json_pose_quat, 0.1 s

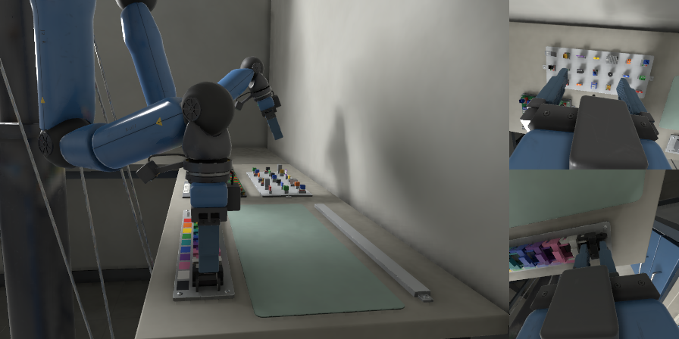R 324 -368 44, 0 0 -100, 11 -99 0, 22. L 492 391 182, 39 16 -91, 3 -99 -16, 94. Base. Camera 369 -916 278, 4 98 -17, 100 -4 2
{"right": {"position": [0.324, -0.368, 0.044], "rotation": [0.000, 0.999, 0.054, 0.002], "gripper": 0.022}, "left": {"position": [0.492, 0.391, 0.182], "rotation": [0.084, -0.977, 0.000, -0.198], "gripper": 0.094}, "base": [0.000, 0.000, 0.000]}

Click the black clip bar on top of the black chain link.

{"right": {"position": [0.329, -0.374, 0.061], "rotation": [0.011, 0.998, 0.054, 0.010], "gripper": 0.062}}
